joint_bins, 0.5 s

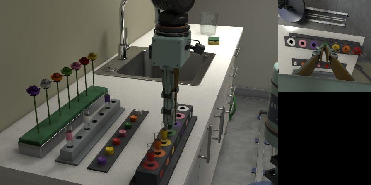R joints -17 36 102 0 42 58, 761 218 108, 0 0 -100, 66 75 0, 11. Torso joints 148. Base. Camera 1194 1057 562, -35 -86 -38, -93 37 0

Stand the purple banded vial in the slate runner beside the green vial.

128 128 128 128 128 128 49 128 128 128 128
